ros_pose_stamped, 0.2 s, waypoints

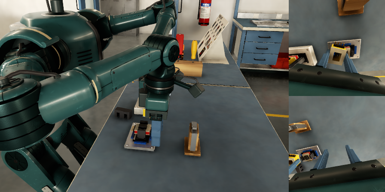R 378 -260 159, -1 0 -100, -1 -100 0, 55. L 339 -24 97, 0 1 -100, -33 -95 -1, 42. Base. Camera 419 -772 505, -13 89 -43, 99 15 1
right_pose: {position: {x: 0.3779, y: -0.2599, z: 0.1591}, orientation: {x: -1.000, y: 0.005, z: 0.004, w: 0.001}}
right_gripper: {position: 0.0550}
left_pose: {position: {x: 0.3388, y: -0.0236, z: 0.0968}, orientation: {x: -0.986, y: 0.165, z: -0.002, w: 0.004}}
left_gripper: {position: 0.0424}
base: {forward: 0.0000, left: 0.0000, turn_left: 0.000}

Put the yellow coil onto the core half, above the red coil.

right_pose: {position: {x: 0.3777, y: -0.2598, z: 0.1587}, orientation: {x: -1.000, y: 0.005, z: 0.004, w: 0.001}}
right_gripper: {position: 0.0556}
left_pose: {position: {x: 0.3163, y: -0.0481, z: 0.0948}, orientation: {x: -0.999, y: 0.040, z: 0.002, w: -0.001}}
left_gripper: {position: 0.0329}
base: {forward: -0.0002, left: 0.0000, turn_left: 0.000}
